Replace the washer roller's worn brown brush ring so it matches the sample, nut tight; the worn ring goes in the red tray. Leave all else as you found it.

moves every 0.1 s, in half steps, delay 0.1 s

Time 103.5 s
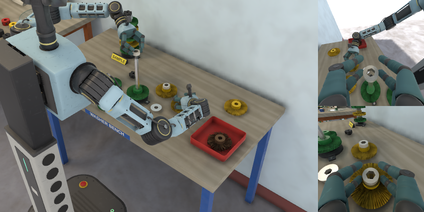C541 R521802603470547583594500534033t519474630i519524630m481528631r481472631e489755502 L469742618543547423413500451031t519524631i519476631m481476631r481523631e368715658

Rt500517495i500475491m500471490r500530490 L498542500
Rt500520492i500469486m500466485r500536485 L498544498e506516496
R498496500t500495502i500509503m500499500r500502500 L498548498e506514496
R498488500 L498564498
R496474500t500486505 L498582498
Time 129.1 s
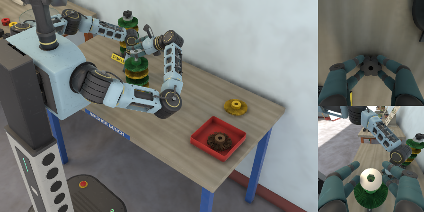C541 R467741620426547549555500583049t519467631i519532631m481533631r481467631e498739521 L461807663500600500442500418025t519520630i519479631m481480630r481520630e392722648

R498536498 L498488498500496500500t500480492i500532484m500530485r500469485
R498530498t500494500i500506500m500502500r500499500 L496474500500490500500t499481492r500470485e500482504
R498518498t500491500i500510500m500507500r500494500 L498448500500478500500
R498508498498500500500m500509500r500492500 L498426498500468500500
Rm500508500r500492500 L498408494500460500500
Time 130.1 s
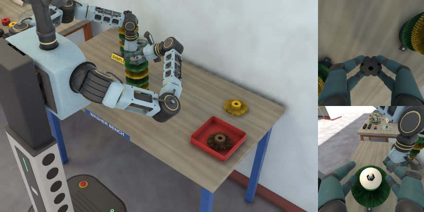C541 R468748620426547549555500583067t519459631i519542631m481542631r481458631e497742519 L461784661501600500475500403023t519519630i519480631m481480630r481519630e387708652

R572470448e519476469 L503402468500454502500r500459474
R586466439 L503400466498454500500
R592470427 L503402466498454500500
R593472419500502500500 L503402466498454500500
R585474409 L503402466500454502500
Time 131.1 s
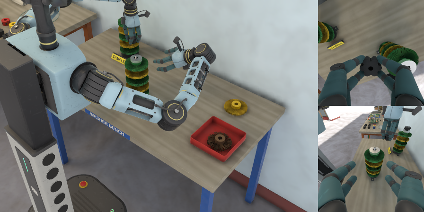C541 R499738591428547552558499581067t519459631i519542631m481542631r481458631e502733498 L463743646500600500542500409023t519519630i519480630m481480630r481519630e386688649

R509498478 L511470412498454500500e527472473
R502498490500500500500 L513484404498454500500
L511496404498458500500
L509504416500462500500
L506512440500472500500
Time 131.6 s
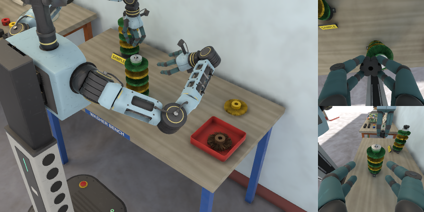C541 R502737585429547552559500581067t519459631i519542631m481542631r481458631e502732494 L466737628500600500570500428023t519519630i519480630m481480630r481519630e391682644

L501520466500482500500
L498524484498490500500t500476489i500540476m500538477r500462477
L498524494498494500500t500481493i500533483m500531484r500469484
L498516498t500482493i500532484m500530485r500470485
hold
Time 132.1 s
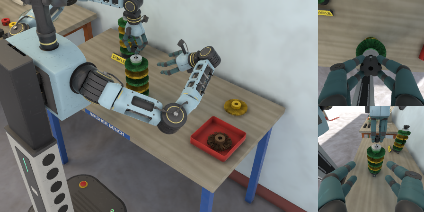C541 R502737585429547552559500581067t519459631i519542631m481542631r481458631e502732494 L468741620500600500579500439023t519519630i519480630m481480630r481519630e394682642

L496502500
hold
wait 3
R496498502 L496498502
hold
hold
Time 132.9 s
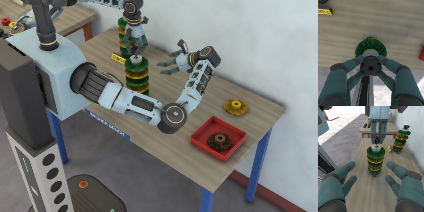C541 R502737585429547552559500581067t519459631i519542631m481542631r481458631e502732494 L468742620500600500580500440023t519519630i519480630m481480630r481520630e394683642

hold
R496500500
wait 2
L496506500
L496512500
L496516500
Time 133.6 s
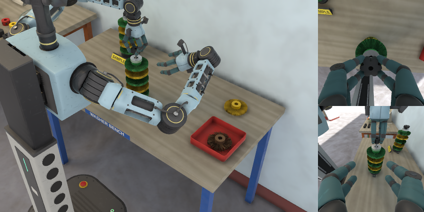C541 R502738585429547552559500581067t519459631i519542631m481542631r481458631e502733494 L468743620500600500580500440023t519519630i519480630m481480630r481520630e394683642

L498518500
L498516500
L498514498
L496510500t499480492i500534481m500532483r500467483
Lt499482493i500532483m500530485r500469485
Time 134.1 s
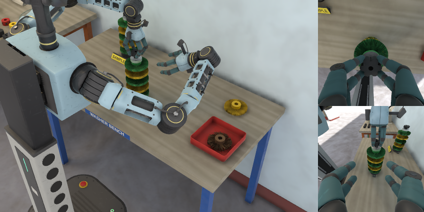C541 R502738585429547552559500581067t519459631i519542631m481542631r481458631e502733494 L468746620500600500580500440023t519519630i519480630m481480630r481520630e395685643

Lt499480492i500534481m500532483r500467483
Lt500477490i500538478m500536479r500464479
Lt500474488i500541474m500539476r500460475
Lt500473487i500542472m500541474r500459473
L498502500500526500500t499475489i500540475m500538477r500461476
L498502500500574498500t499477490i500538477m500536479r500463478e502506502
L498502500500618498500t499478490i500537478m500535480r500464479
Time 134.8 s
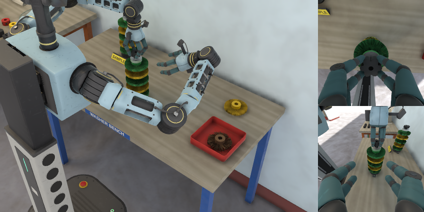C541 R502738585429547552559500581067t519459631i519542631m481542631r481458631e502733494 L468746620500600500575500434023t519519630i519480630m481481630r481520630e395685643

L496502502500642500500t499479491i500536479m500534481r500465480
L498502502500650500500i500535480m501533482r501466481e502520506
L498502500500652500500
L498502500500654500500
L498502500500654500500t500480492i500535481e502518504
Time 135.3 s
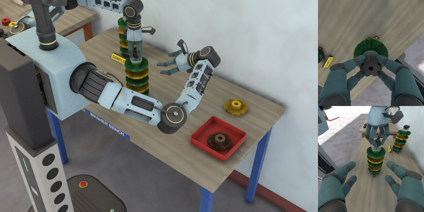C541 R502738585429547552559500581067t519459631i519542631m481542631r481458631e502732494 L468746620500600500483500401023t519519630i519480630m481481630r481520630e395688644

L498502500500654500500
L498502500500652500500
L498502500500652500500m500532483r500466482e500518504
L498502500500652500500
L498502500500654500500i501534481
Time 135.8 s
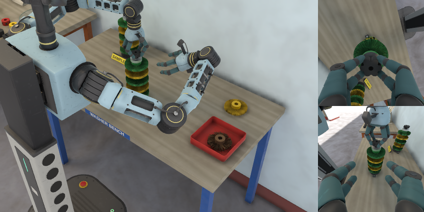C541 R502738585429547552559500581067t519459631i519542631m481542631r481458631e502732494 L468747620500600500404500471023t519519630i519480630m481481630r481520630e395692645

L498502500500654500500e502514502
L496502500500654500500
L496502500500652500500
L496502500500652500500e504512500
L496502500500652500500
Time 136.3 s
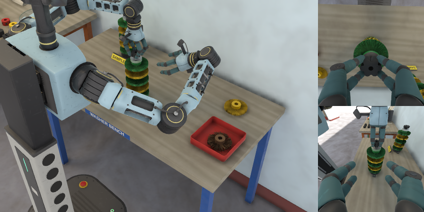C541 R502738585429547552559500581067t519459631i519542631m481542631r481458631e502732494 L468747620500600500440500580023t519519630i519480630m481481630r481520630e395695646

L496502500500654500500
L496502500500654500500e502508500
L496502500500654500500
L496502500502652500500
L496502500502652500500
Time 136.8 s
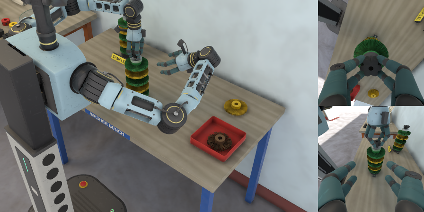C541 R502738585429547552559500581067t519459631i519542631m481542631r481458631e502732494 L468747620500600500545500589023t519519630i519480630m481481630r481520630e395697646

L496502500500652500500e500506500
L496502500500654500500
L496502500500654500500
L496502500500628500500t500490497i500519493m500517493r500482493
L496502502500584500500t500499500i500501500m500499500r500501500
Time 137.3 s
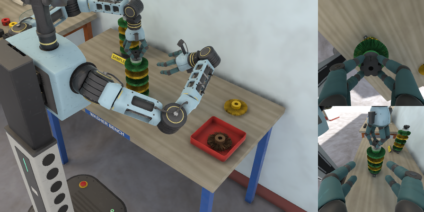C541 R502738585429547552559500581067t519459631i519542631m481542631r481458631e502733494 L468747620500600500599500511023t519519630i519480630m481481630r481520630e396698646

L496502502500540500500t500502500i500498500m500498500r500502500
Lt500504500i500496500m500496500r500504500
Lt500508500i500492500m500492500r500507500
L498500500t499509500i500492500m500491500r500508500
Lt499506500i500495500m500494500
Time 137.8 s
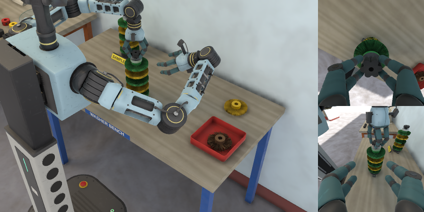C541 R502738586429547552559500581067t519459631i519542631m481542631r481458631e502733494 L468747620500600500599500485036t519526630i519474631m481475630r481526631e396699646

Lr500503500
hold
Lt500500501m500499501
L496500500500474498500
L496500500500428498500e500494500
L496498500500384500500
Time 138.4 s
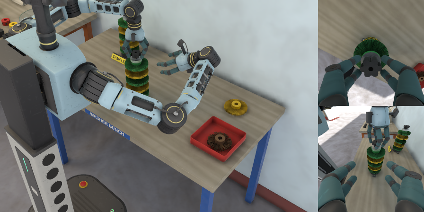C541 R502738585429547552559500581067t519459631i519542631m481542631r481458631e502733494 L468747620500600500599500487043t518530631i519471631m481470631r481530631e396699646

L496498500500360500500
L498498500500352500500e500492498
L498500500500350500500
L498498500500350500500e498488498
L496500500500350500500
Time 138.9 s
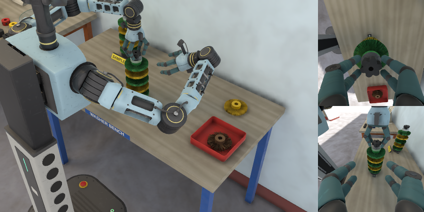C541 R502738585429547552559500581067t519459631i519542631m481542631r481458631e502732494 L468747620500600500568500573043t518530631i519471631m481470631r481530631e396698646

L496498500500350500500
L496498500498350500500e500490498
L496498500498348500500
L498500502500348500500
L498500500500350500500e498488498
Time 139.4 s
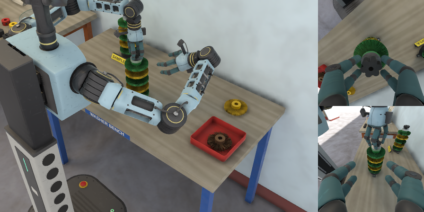C541 R502738585429547552559500581067t519459631i519542631m481542631r481458631e502733494 L468747620500600500466500594043t518530631i519471631m481470631r481530631e395696646

L498500500500350500500
L496498500500350500500
L496498500500350500500e498490498
L496498500500350500500
L498498500500350500500e498484496
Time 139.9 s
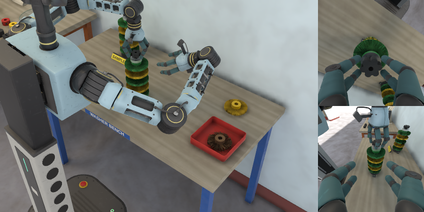C541 R502738585429547552559500581067t519459631i519542631m481542631r481458631e502732494 L468747620500600500401500512043t518530631i519471631m481470631r481530631e395693645

L498498500500350498500
L496500500500350498500
L496500500500350498500e498488498
L496500500500350500500
L496498500500350500500e502480492
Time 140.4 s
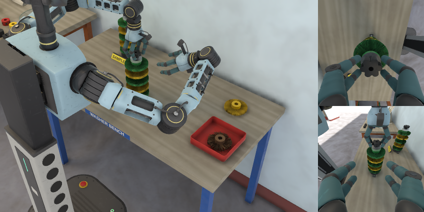C541 R502738585429547552559500581067t519459631i519542631m481542631r481458631e502732494 L468747620500600500445500417043t518530631i519471631m481470631r481530631e395691645

L498498500500350500500
L498498500500350500500
L496498500500348500500e500480492
L496498500500374500500t500489500i500510501m500511500r500489501
L496498500500418498500t500492498i500511498m500512497r500489498
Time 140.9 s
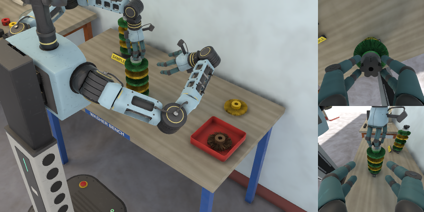C541 R502738585429547552559500581067t519459631i519542631m481542631r481458631e502732494 L468747620500600500549500413043t518530631i519471631m481470631r481530631e395687644

L496500500500460498500t500496499i500503500m500504499r500497500
Li500504500r500495500
Lt500486496i500517495m500519494r500483495
Lt500475490i500533484m500536484r500466484
Lt500468485i500542474m500545474r500458474
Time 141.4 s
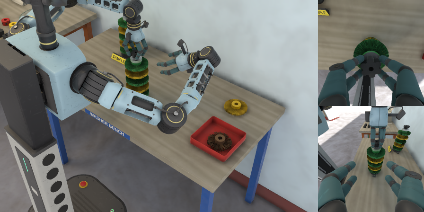C541 R502738585429547552559500581067t519459631i519542631m481542631r481458631e502732494 L468747620500600500578500437029t518524631i519479631m481476630r481521631e394685643

Li500535478m500543473r500465478
L498496500500508500500
L498496500500550500500i500533479m500542474
L498496500500598500500
L498496500500634500500e502516504
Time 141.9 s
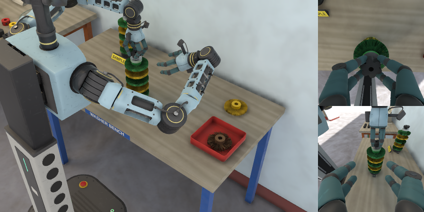C541 R502738585429547552559500581067t519459631i519542631m481542631r481458631e502732494 L468747620500600500573500432020t520521630i519485629m481479630r481515629e395685643

L496498500500646498500
L496498500500650498500
L496498500500650500500e502516504
L496496500500650500500r500467479
L496496500500650500500
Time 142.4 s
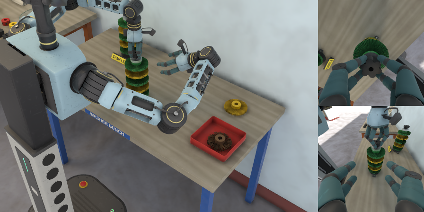C541 R502738585429547552559500581067t519459631i519542631m481542631r481458631e502732494 L468747620500600500479500402020t520521630i519485629m481479630r481515629e395689645

L496496500500652500500e502514502
L496498500500652500500
L496496500500652500500
L496496500498650500500e502514502
L496498500500650500500
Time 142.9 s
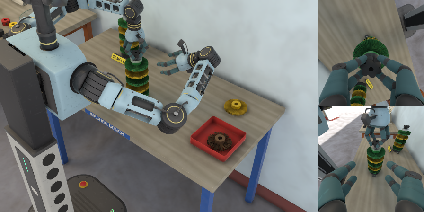C541 R502738585429547552559500581067t519459631i519542631m481542631r481458631e502732494 L468747620500600500403500474019t520521630i519485629m481479630r481515629e395693645

L496498500500650500500
L496496500500652500500i501532480m501541474r501467480e502508500
L496496500500652500500
L496496500500652500500
L496498500500650500500
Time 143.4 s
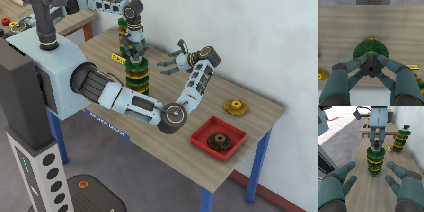C541 R502738585429547552559500581067t519459631i519542631m481542631r481458631e502732494 L468748620500600500434500575019t520521630i519485629m481479630r481515629e395695646

L496498500500650500500e506510498
L496498500500650500500
L496498500500650500500t498472486i501532480m501541474r501468480
L496498500500652500500e504506498
L498498500500652500500i501532480m501541474r501468480
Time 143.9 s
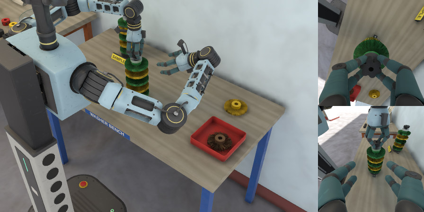C541 R502738585429547552559500581067t519459631i519542631m481542631r481458631e502732494 L468748620500600500537500593019t520520630i519485629m481479630r481515629e395698646

L498496500500652498500t498472487i501532480m501542474r501468480
L498496500500650498500i501532480m501542474r501467480e500504500
L496498500500642498500t499478491i501526486m501534482r501474486
L496496500502604498500t500492498i500509497m500513496r500491497
L496496500502562500500t500501500i500499500m500499500r500501500
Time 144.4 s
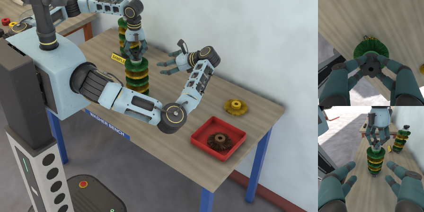C541 R502738586429547552559500581067t519459631i519542631m481542631r481458631e502732494 L468748620500600499600500510020t520521630i519485629m481479630r481515629e396699646

Lt500503500i500497500m500497500r500503500
L498498500500508500500t500505500i500496500m500495500r500504500
Lt499508500i500488500m500492500r500512500
Lt499508501i500486501m500492500r500514501
Lt499504501i500485501m500497501r500515501
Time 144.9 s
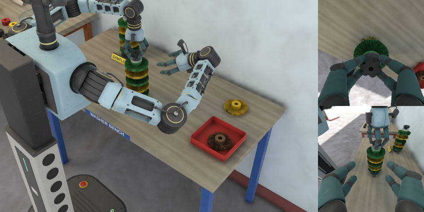C541 R502738585429547552559500581067t519459631i519542631m481542631r481458631e502732494 L468747620500600500598500483031t520527630i519480630m481473631r481520630e396699646

Lt499500501i500494501r500506501
L496500500500474500500i500499500r500500501
L496498500500426500500t500499500i500502500
L496498500500382500500r500498500e498496500
L496498500500358500500
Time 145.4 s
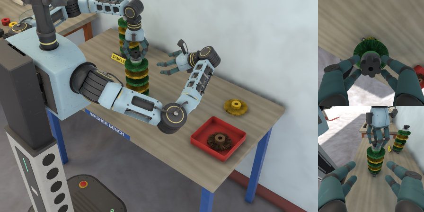C541 R502738585429547552559500581067t519459631i519542631m481542631r481458631e502732494 L468747620500600500600500506045t519530631i519469631m481470631r481531631e396699646

L496500500500352500500e500490498
L498500500500350500500
L498500502500350500500
L498498500500350500500e500490498
L496498500500350500500
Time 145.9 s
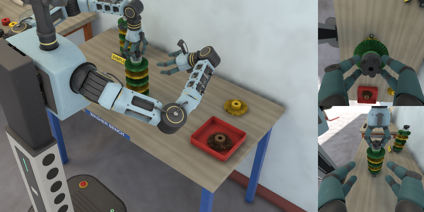C541 R502738585429547552559500581067t519459631i519542631m481542631r481458631e502733494 L468748620500600500542500591044t519530631i519470631m481470631r481530631e396697646

L496498500500350500500
L496500500500350500500e500490498
L496500500500350500500
L498498500500350500500
L498498500500350498500e498488498
